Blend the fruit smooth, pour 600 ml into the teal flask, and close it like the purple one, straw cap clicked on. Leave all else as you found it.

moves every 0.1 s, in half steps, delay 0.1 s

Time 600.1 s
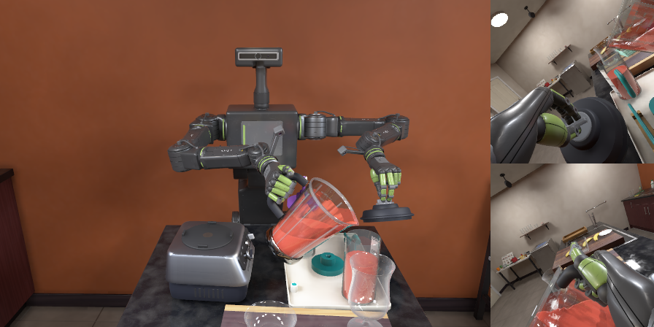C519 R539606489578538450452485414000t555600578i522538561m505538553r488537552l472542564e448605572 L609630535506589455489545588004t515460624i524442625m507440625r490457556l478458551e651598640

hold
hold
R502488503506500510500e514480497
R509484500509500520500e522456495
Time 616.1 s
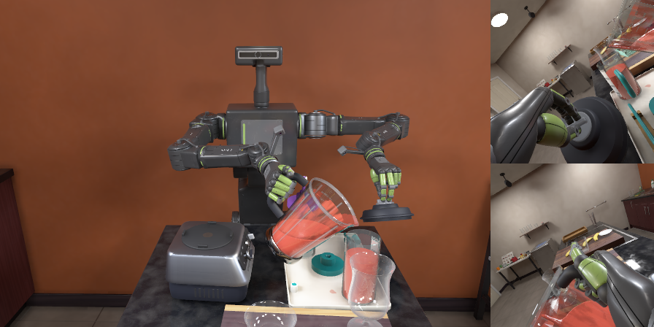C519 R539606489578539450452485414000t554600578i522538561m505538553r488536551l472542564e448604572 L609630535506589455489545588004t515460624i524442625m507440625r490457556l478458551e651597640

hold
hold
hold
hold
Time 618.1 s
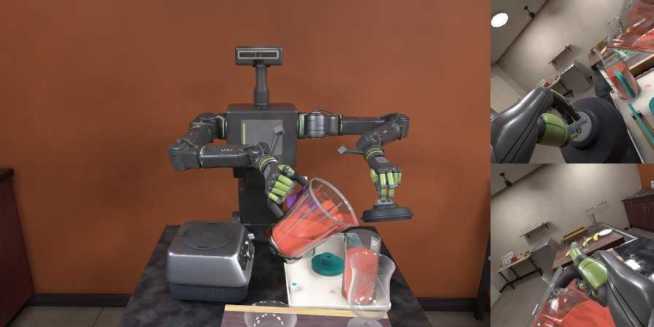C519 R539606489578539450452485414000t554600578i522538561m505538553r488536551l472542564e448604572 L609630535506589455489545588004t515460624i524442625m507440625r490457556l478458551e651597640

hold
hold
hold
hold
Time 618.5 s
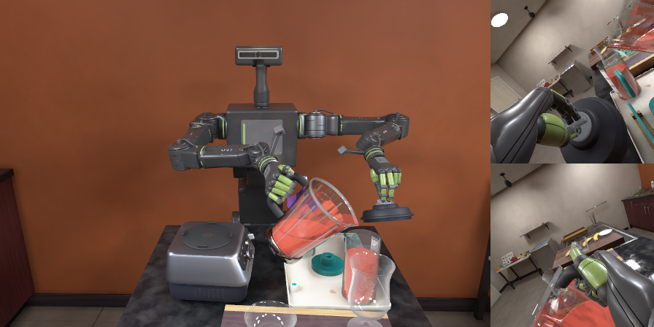C519 R539606489578539450452485414000t554600578i522538561m505538553r488536551l472542564e448604572 L609630535506589455489545588004t515460624i524442625m507440625r490457556l478458551e651597640

hold
hold
hold
hold
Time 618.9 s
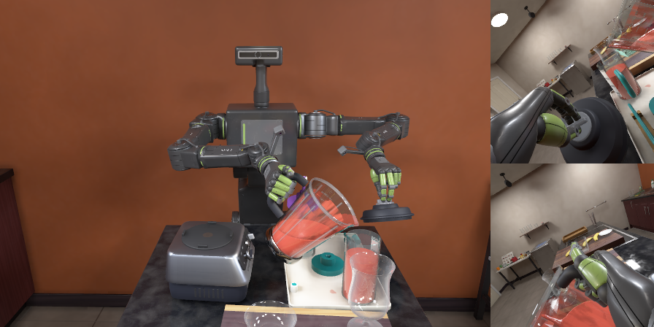C519 R539606489578539450452485414000t554600578i522537561m505538553r488536551l472542564e448604572 L609630535506589455489545588004t515460624i524442625m507440625r490457556l478458551e651597640

hold
hold
hold
hold
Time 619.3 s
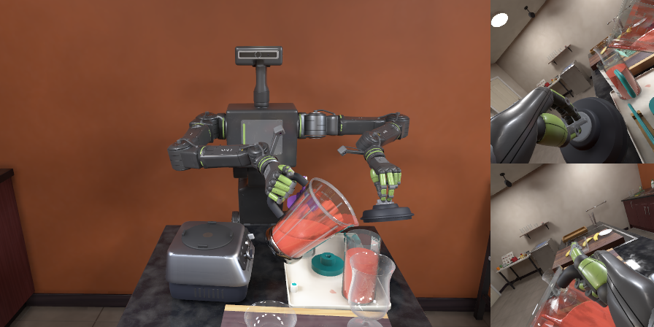C519 R539606489578539450452485414000t554600578i522538561m505538553r488536551l472542564e448604572 L609630535506589455489545588004t515460624i524442625m507440625r490457556l478458551e651597640

hold
hold
hold
hold
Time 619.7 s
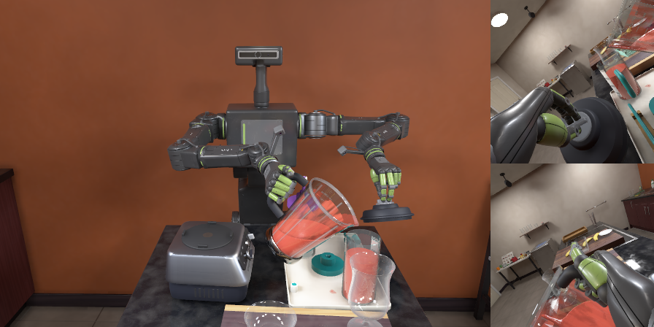C519 R539606489578539450452485414000t554600578i522537561m505538553r488536551l472542564e448604572 L609630535506589455489545588004t515460624i524442625m507440625r490457556l478458551e651597640

hold
hold
hold
hold
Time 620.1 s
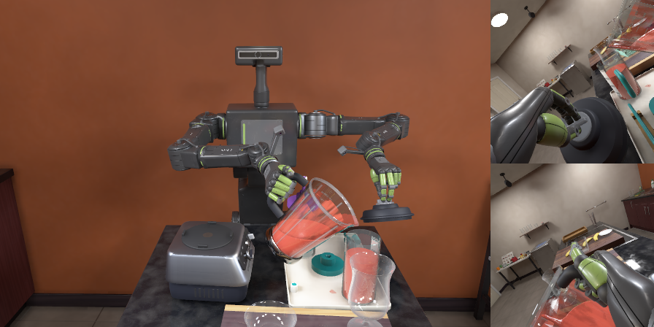C519 R539606489578539450452485414000t554600578i522538561m505538553r488536551l472542564e448604572 L609630535506589455489545588004t515460624i524442625m507440625r490457556l478458551e651597640

hold
hold
hold
hold
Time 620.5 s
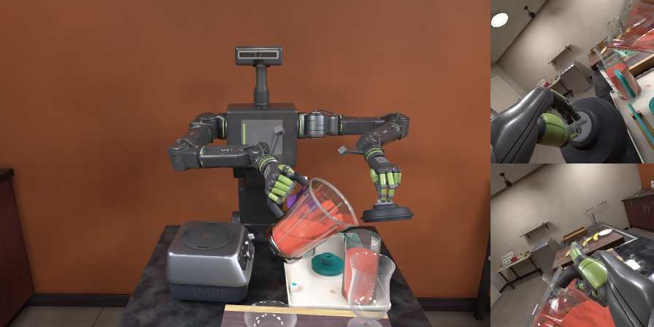C519 R539606489578539450452485414000t554600578i522538561m505538553r488536551l472542564e448604572 L609630535506589455489545588004t515460624i524442625m507440625r490457556l478458551e651597640

hold
hold
R494492506499500498500 L499486510502502499500
R492494507497500495500 L500474516504506500500
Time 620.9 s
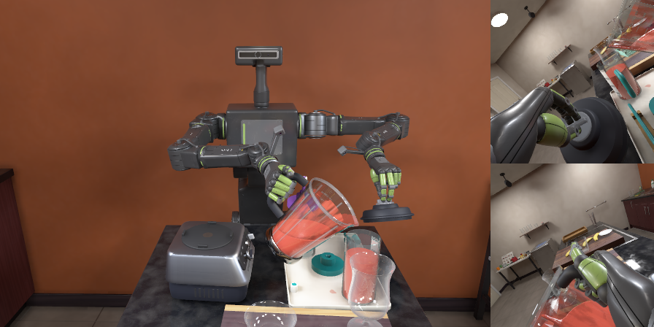C519 R539606489578539450452485414000t554600578i522538561m505538553r488536551l472542564e448604572 L609630535506589455489545588004t515460624i524442625m507440625r490457556l478458551e651597640

R489498509496500489500 L502458524508512498500
R487498510495500482500 L503444530514518497500
R485500511492500477500 L505428538517522497500
R483498510490500474500 L506420543519524496500
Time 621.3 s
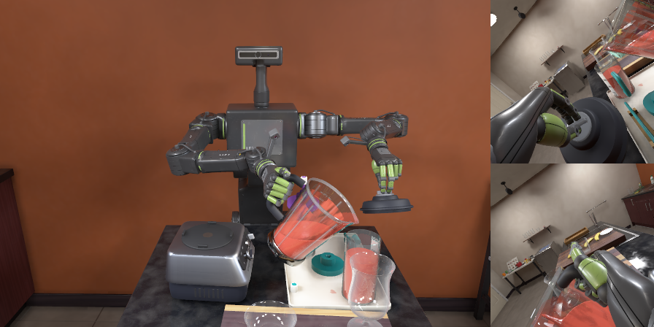C519 R537607489581530449451486414000t554600578i522538562m505538553r488536551l472542564e446609573 L609623539503592461497539592004t515460624i524442625m507440625r490457556l478458551e651597644

R475486509490500478500e496568518 L506418544520526495500
R466468510492502482500 L505416545520526495500
R455450509494506485500 L503416546520526495500
R449428510494506490500 L503416546520526495500
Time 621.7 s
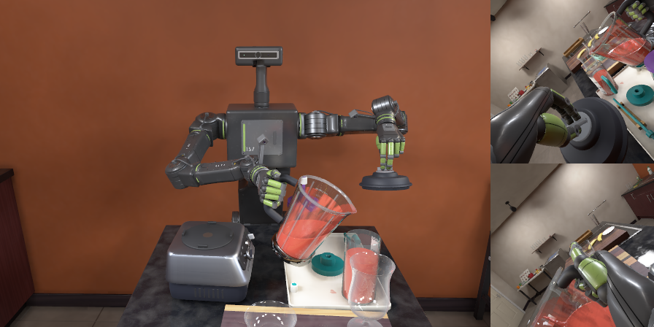C519 R533605490584513447448489415000t554600578i522538562m505538553r488536551l472542564e444622576 L611606548500597475515525596004t515460624i524442625m507440625r490457556l478458551e651596644

R442420512496506493500 L503416546521526497500
R438418512497506495500 L505418545521526497500
R433426512497506495500 L505428541520524495500
R428440510497508495500 L502440533516518496500e490460469
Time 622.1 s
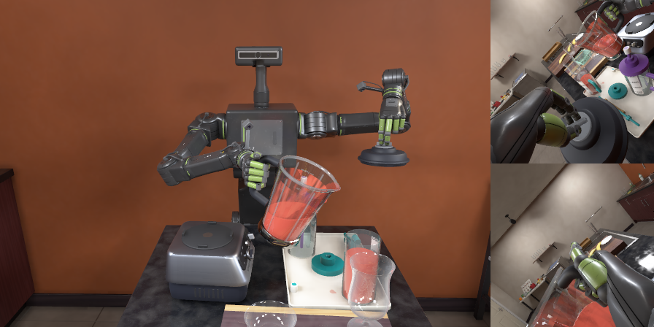C519 R521590491581507442443489418000t554600578i522538562m505538553r488536551l472542564e437618577 L613588558498599490534510593004t515460624i524442625m507440625r490457556l478458551e650590637

R419456511496510493500 L502456524511512496500e491468475
R411468513496510493500 L501468518508508498500e493480479
R407480513496510493500 L499484510e496490489
R402484513496512493500 L498492505502502499500
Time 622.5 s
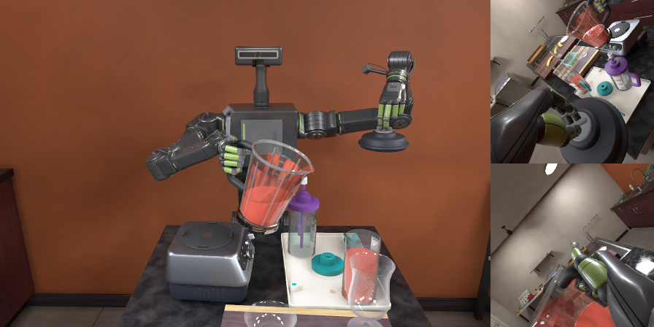C519 R504582493577503437437490423000t554600578i522538562m505538553r488536551l472542564e426615581 L614579563500600500545501590004t515460624i524442625m507440625r490457556l478458551e648584632

R403486515496512493500e450514537
R405486514495510491500e451510539
R416484513495508491500e458506535 L497498504
R430486509496508493500e466504530
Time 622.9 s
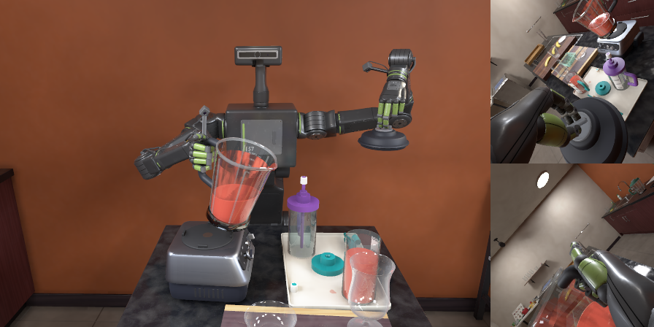C519 R483580495572499431431490428000t554600578i522538562m505538553r488536551l472542564e414617590 L614578564500600500545500589004t515460624i524442625m507440625r490457556l478458551e648583632

R449490508497506495500e478504522
R469490506498504497500e486500512
R485490506498502497500e496502505
Re502502499
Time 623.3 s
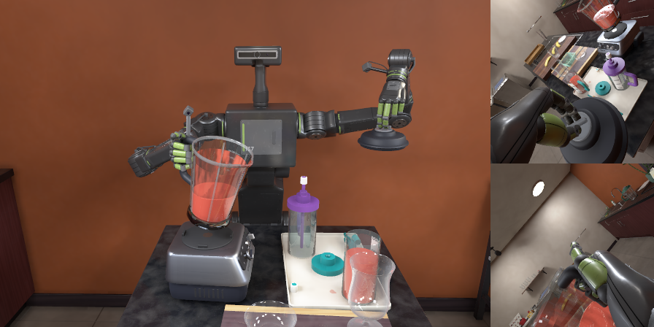C519 R471579496569496427427491432000t554600578i522538562m505538553r488536551l472542564e408617595 L613578564500600501545500589004t515460624i524442625m507440625r490457556l478458551e648584632

Re503504498
Re503504498
Re503504498
Re504502495
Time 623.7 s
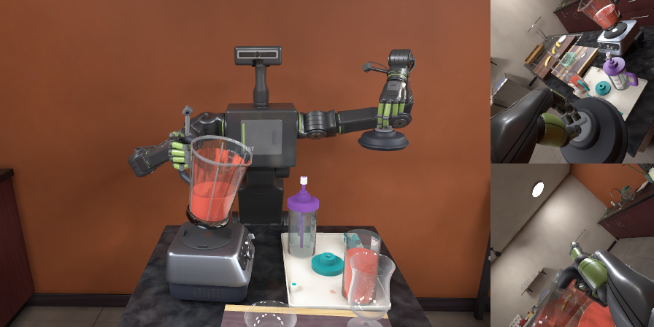C519 R471579496568496427427491432000t554600578i522538562m505538553r488536551l472542564e408617595 L614578564500600500545500589004t515460624i524442625m507440625r490457556l478458551e648583632

Re503500496
Re502502499
Re502502499
R500492504e502504499
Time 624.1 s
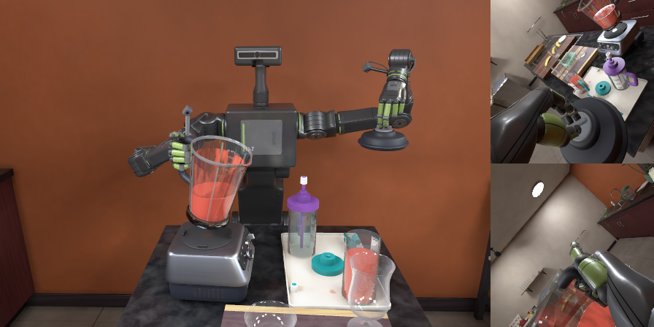C519 R471579496568496427427491432000t554600578i522538562m505538553r488536551l472542564e408617595 L614578564500600500545500589004t515460624i524442625m507440625r490457556l478458551e648583632

Re503506498
R502492503e502504499
R510492501e506504494 B500500497
R518492499499498498500e512502489 B500500492
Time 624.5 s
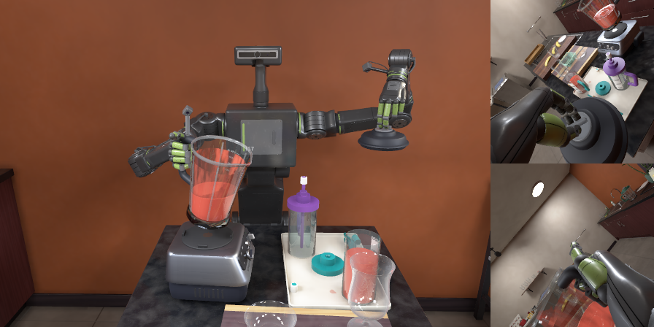C519 R471579496568496427427491432000t554600578i522538562m505538553r488536551l472542564e408617595 L614578564500600500545500589004t515460624i524442625m507440625r490457556l478458551e648583632

R523490496499496498500e515500485 Lt502484494 B500500489
R519492496499496498500e512502489 B500500490
R510492501e508504493 B500500494
R505490504e503506498
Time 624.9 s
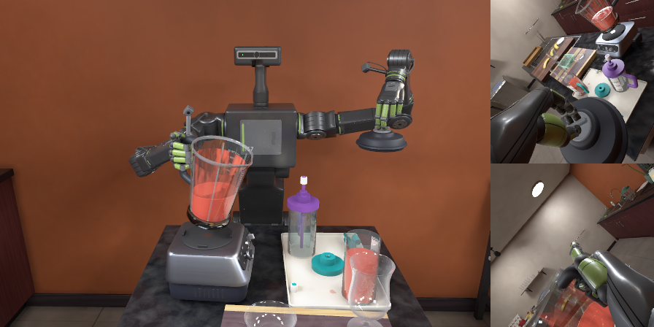C519 R471579496568496427427491432000t554600578i522538562m505538553r488536551l472542564e409617595 L611578561500600501548499588004t515460624i524442625m507440625r490457556l478458551e647584628

R505490504498498497500e503506498 B500500498
R508490502e506502494 B500500497
R512492500499498498500e508502493 B500500495
R515492498e510504492 B500500493
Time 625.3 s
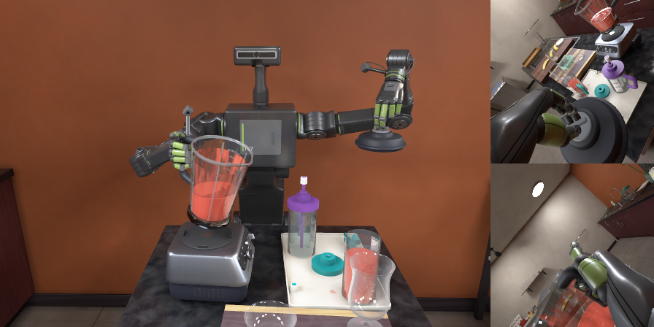C519 R471579496568496427427491432000t554600578i522538562m505538553r488536551l472542564e409617596 L610578560500600500548500587004t515460624i524442625m507440625r490457556l478458551e647584627

R517492497498496497500e512500489 B500500491
R521492497498496497500e514502488 B500500490
R524492498499496498500e517504486 B500500489
R529492498499494498500e519504485 B500500488
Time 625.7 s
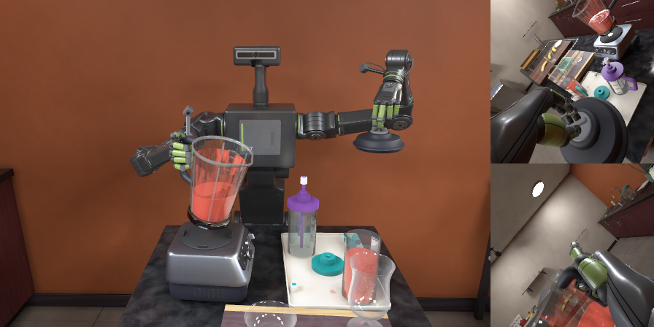C519 R471579495568496427427491432000t554600578i522538562m505538553r488536551l472542564e410617596 L608578558500600501551500586004t515460624i524442625m507440625r490457556l478458551e646584624

R530492497499494498500e519504485 B500500486
R534490495499494498500e522500481 B500500485
R536492494499494498500e522498481 B500500484
R537492493498494497500e521502484 B500500484
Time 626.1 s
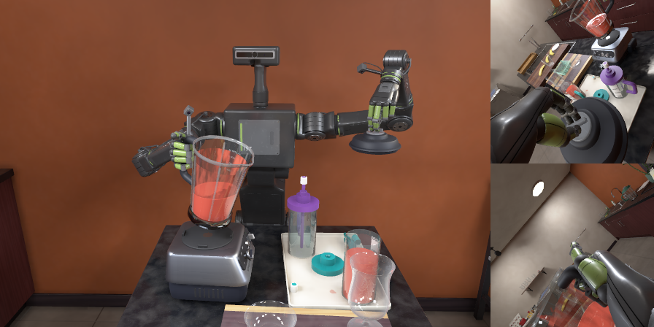C519 R472579495569496427427491432000t554600578i522538562m505538553r488536551l472542564e411617597 L603578554500600500554500584004t515460624i524442625m507440625r490457556l478458551e645584619

R536490494498494497500e524502482 B500500483
R538492495499492498500e524502482 B500500483
R538492495499492498500e524502482 B500500483
R538492495499492498500e524502482 B500500483
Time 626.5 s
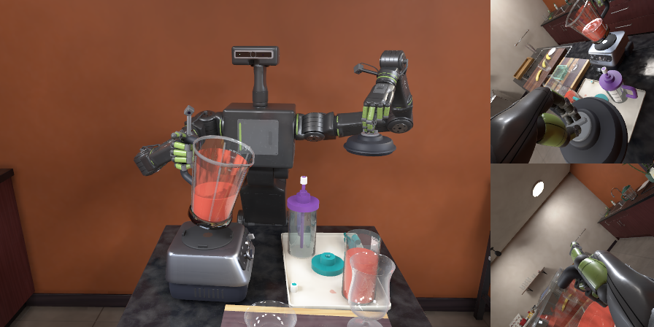C519 R472579495569496428428491432000t554600578i522538562m505538553r488536551l472542564e413617599 L598578550500600500558500581004t515460624i524442625m507440625r490457556l478458551e643583612

R540490494498494497500e524500482 B500500482
R538490495498494497500e524498482 B500500483
R537492496499494498500e523498483 B500500484
R536492494499494498500e524498482 B500500484
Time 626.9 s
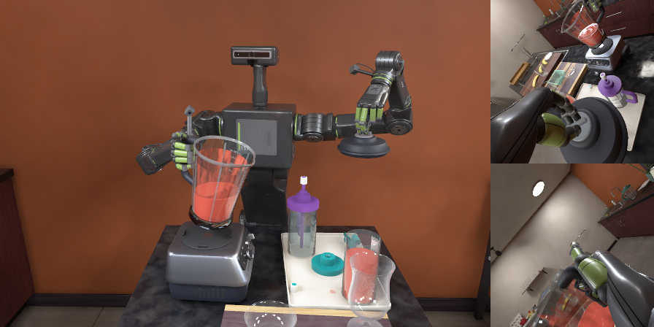C519 R473579495569496428428491432000t554600578i522538562m505538553r488536551l472542564e415616600 L592578546500600500563500578004t515460624i524442625m507440625r490457556l478458551e640583606

R534492495499494498500e522502486 B500500484
R530490497498494497500e520500487 B500500486
R529492498498494497500e518498488 B500500487
R529490498499494498500e518498488 B500500488
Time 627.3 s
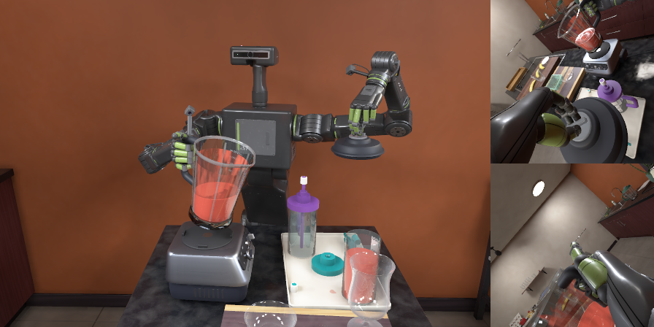C519 R472579495569496428427491432000t554600578i522538562m505538553r488536551l472542564e416616601 L587578542500600500566500575004t515460624i524442625m507440625r490457556l478458551e637583600

R522490499499496498500e516500489 B500500489
R518492499499496498500e513498490 B500500491
R516492500e515498489 B500500492
R513492502e512502493 B500500494
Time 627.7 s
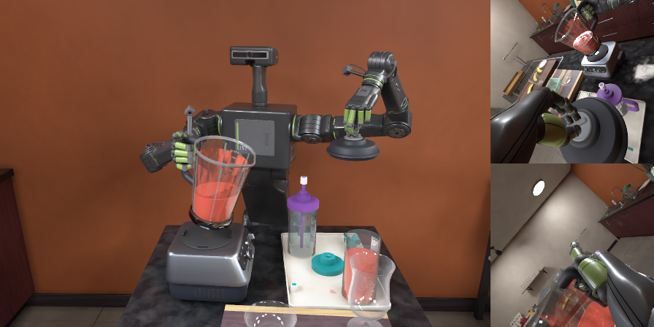C519 R473579495569496428428491431000t554600578i522538562m505538553r488536551l472542564e417615602 L583578540500600500569500573004t515460624i524442625m507440625r490457556l478458551e635583596

R511492503498498497500e509502495 B500500496
R506492503e507502496 B500500497
Re505500497
Re505500497
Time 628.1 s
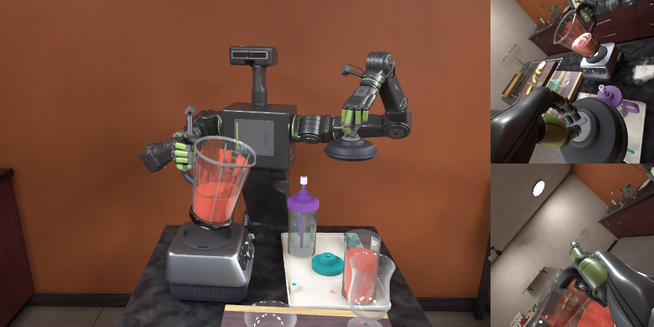C519 R473579495569496428428491431000t554600578i522538562m505538553r488536551l472542564e418615603 L581578539500600500570500572004t515460624i524442625m507440625r490457556l478458551e634584594

R500490504e503502501
R503492505e505500497 B500500499
R505492504499498498500e507502496 B500500498
R505490504e507502496 B500500497
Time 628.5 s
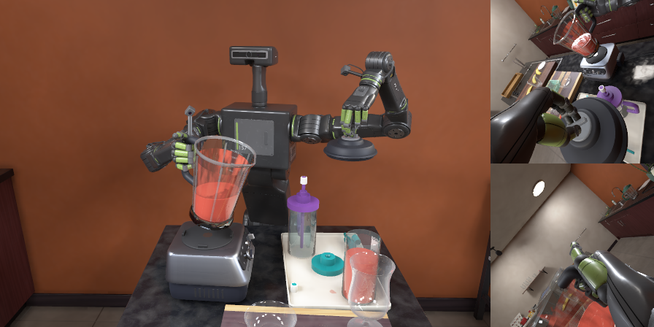C519 R473579495569496428428491432000t554600578i522538562m505538553r488536551l472542564e418615603 L581578539500600500570500572004t515460624i524442625m507440625r490457556l478458551e634583594

R506490503e509502495 B500500497
R508492502e509500495 B500500496
R508492502499498498500e509500495 B500500495
R510490501e509498495 B500500495
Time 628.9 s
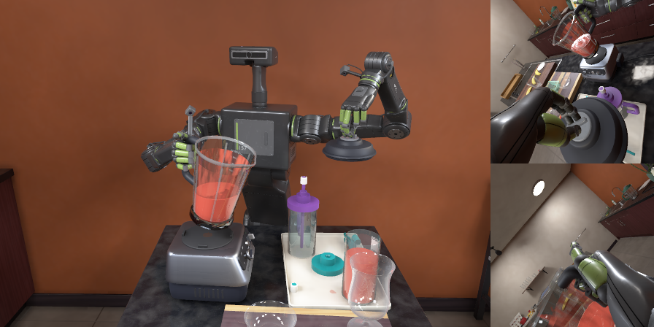C519 R473579495569496428428491432000t554600578i522538562m505538553r488536551l472542564e418615603 L580578538500600500570500571004t515460624i524442625m507440625r490457556l478458551e633583593

R510492501498498497500e510500494 B500500495
R513492502498498497500e512502493 B500500494
R514492501499496498500e512502493 B500500494
R514490501e512500493 B500500494
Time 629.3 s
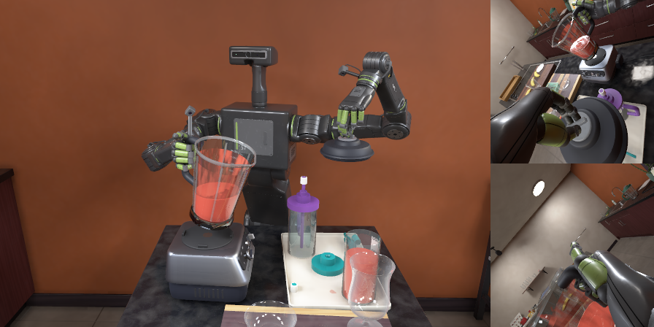C519 R473579495569496428428491431000t554600578i522538562m505538553r488536551l472542564e419615604 L578578537500600500572500570004t515460624i524442625m507440625r490457556l478458551e632583591

R514490501e514500492 B500500493
R516492500498498497500e514500492 B500500492
R516492500498496497500e512500493 B500500492
R519490501499496498500e512498493 B500500492
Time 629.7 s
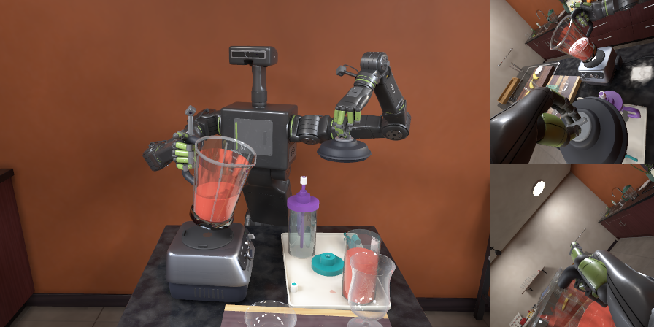C519 R473579495569496428428491432000t554600578i522538562m505538553r488536551l472542564e420614604 L575578536500600500573500568004t515460624i524442625m507440625r490457556l478458551e631583588

R519490501499496498500e516500491 B500500492
R521492500499496498500e516500491 B500500492
R518492499e516500491 B500500491
R518492499499496498500e514498492 B500500491
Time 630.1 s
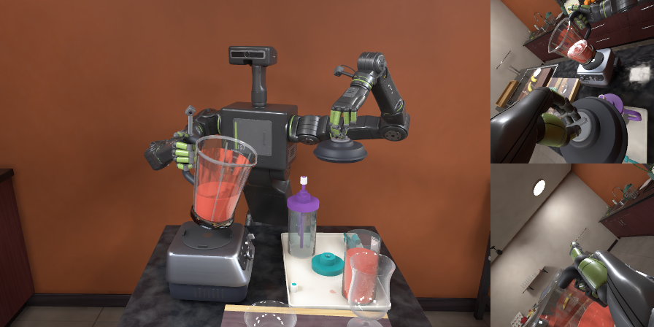C519 R474579495570496428428491431000t554600578i522538562m505538553r488536551l472542564e421614605 L572578535500600500575500566004t515460624i524442625m507440625r490457556l478458551e629583586

R521492500e514496492 B500500491
R521492500498496497500e516498491 B500500491
R521492500498496497500e517500490 B500500491
R519490501e516498491 B500500491
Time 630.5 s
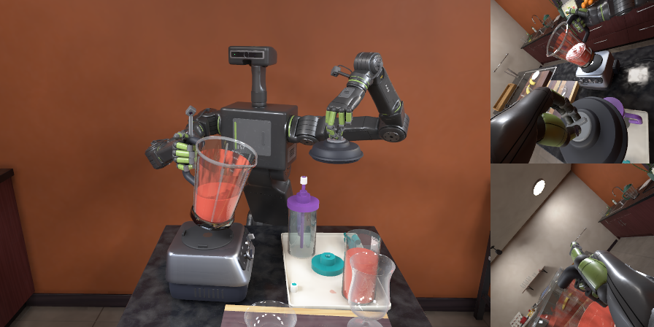C519 R474579495569496428428491431000t554600578i522538562m505538553r488536551l472541563e422613606 L569578533500600500577500564004t515460624i524442625m507440625r490457556l478458551e627583582

R519490501499496498500e516498491 B500500492
R518490499e517502493 B500500492
R519492501499496498500e516498491 B500500492
R521492500e514496492 B500500491
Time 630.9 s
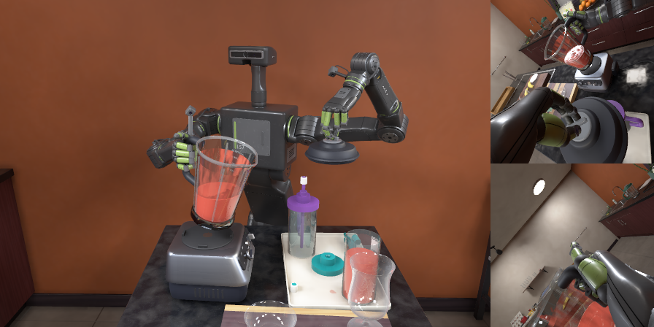C519 R474579495569496428428491431000t554600578i522538562m505538553r488536551l472541563e423613607 L565578532500600500578500562004t515460624i524442625m507440625r490457556l478458551e625583580

R519490501496496497500e516498491 B500500491
R517490502e515502494 B500500492
R516492500499498498500e516496491 B500500493
R516492500501496497500e514496492 B500500493
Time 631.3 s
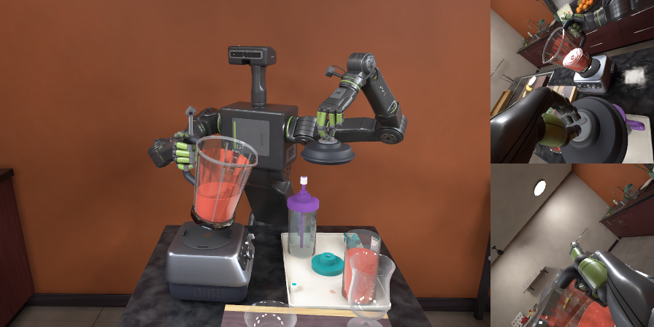C519 R474579495569495428428491431000t554600578i522538562m505538553r488536551l472542564e424612608 L562578531500600500580500560004t515460624i524442625m507440625r490457556l478458551e623583577

R514492501e515502494 B500500493
R513492502499498498500e514498492 B500500494
R513492502499498498500e512496493 B500500494
R514490504e514498492 B500500495
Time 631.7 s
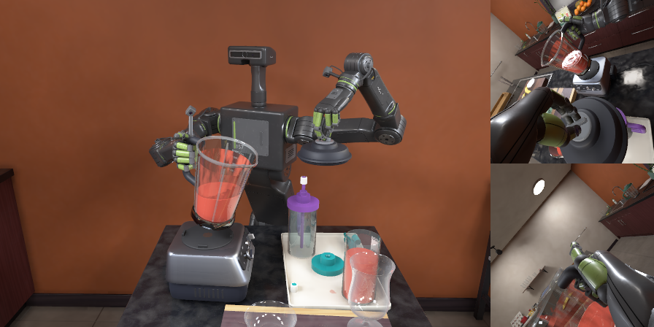C519 R474579495570496428428491431000t554600578i522538562m505538553r488536551l472542564e425612608 L559578530500600500581500559004t515460624i524442625m507440625r490457556l478458551e621583575

R513490502498498497500e513500495 B500500495
R511492503e512498493 B500500496
R506492503497498499500e510502497 B500500496
R506492503e510502497 B500500496
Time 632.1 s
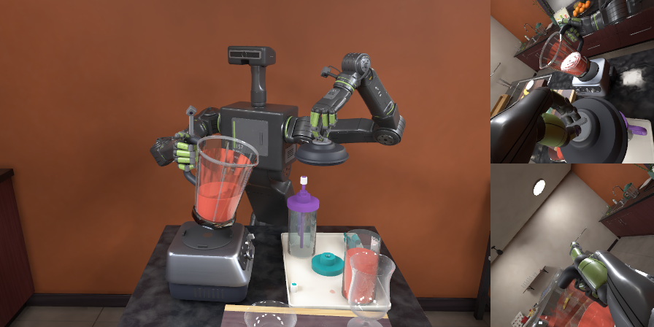C519 R474579495569496428428492431000t554600578i522538562m505538553r488536551l472542564e426611609 L557578529500600500582500557004t515460624i524442625m507440625r490457556l478458551e620583573

R505490504e509496495
R506490506e506498499 B500500498
R506490506e509498495
Re509500495 B500500499
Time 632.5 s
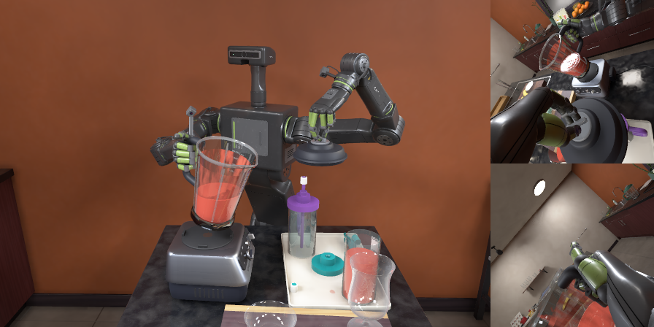C519 R474579495569496428428491431000t554600578i522538562m505538553r488536551l472542564e426611609 L556578529500600500582500557004t515460624i524442625m507440625r490457556l478458551e619583572

R500490504499498498500e509500495
R505490504e510502497 B500500497
R514492501498496497500e516498491 B500500493
R527492499498496497500e523496487 B500500489
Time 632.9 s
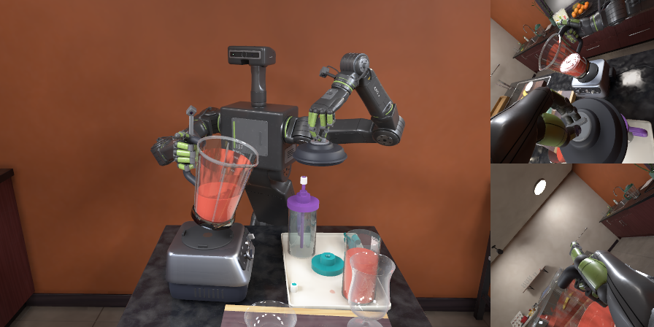C519 R474579495570496428428491431000t554600578i522538562m505538553r488536551l472542564e426611609 L556578529500600500583500556004t515460624i524442625m507440625r490457556l478458551e619583572

R535490497499494498500e525494488 B500500486
R541490495499492498500e530490483 B500500483
R543492494499492498500e531492485 B500500481
R545492495499492498500e532492484 B500500480
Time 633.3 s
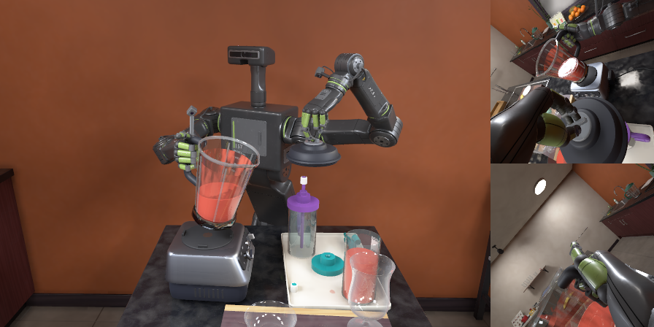C519 R475579494570496429429491430000t554600578i522538562m505538553r488536551l472542564e428610610 L550578527500600500585500553004t515460624i524442625m507440625r490457556l478458551e615583568

R543492494499494498500e532490484 B500500481
R537492497498494497500e528490484 B500500483
R531492499498494497500e524490486 B500500486
R521492500499496498500e520496491 B500500490
